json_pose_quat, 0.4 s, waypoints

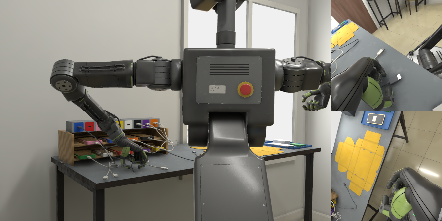R 470 -420 266, -3 91 -42, 55 -33 -77, 8, tips 17 30 107, 18 64 108, 6 44 74, -10 40 66, -21 39 59. L 215 333 4, -18 -6 -98, -35 94 1, 15, tips 18 -26 106, 17 -68 108, 6 -43 74, -10 -40 66, -21 -39 59. Base. Camera -1056 143 303, 100 5 -5, 5 -100 1
{"right": {"position": [0.470, -0.420, 0.266], "rotation": [0.522, -0.803, -0.251, -0.141], "gripper": 0.008, "thumb": [0.017, 0.030, 0.107], "index": [0.018, 0.064, 0.108], "middle": [0.006, 0.044, 0.074], "ring": [-0.010, 0.040, 0.066], "little": [-0.021, 0.039, 0.059]}, "left": {"position": [0.215, 0.333, 0.004], "rotation": [0.092, 0.176, -0.980, 0.013], "gripper": 0.015, "thumb": [0.018, -0.026, 0.106], "index": [0.017, -0.068, 0.108], "middle": [0.006, -0.043, 0.074], "ring": [-0.010, -0.040, 0.066], "little": [-0.021, -0.039, 0.059]}, "base": [0.000, 0.000, 0.000]}

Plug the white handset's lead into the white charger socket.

{"right": {"gripper": 0.009, "index": [0.018, 0.063, 0.108], "middle": [0.006, 0.044, 0.075]}, "left": {"position": [0.215, 0.332, -0.009], "rotation": [0.087, 0.177, -0.980, 0.015], "thumb": [0.018, -0.025, 0.106], "index": [0.017, -0.069, 0.108]}}
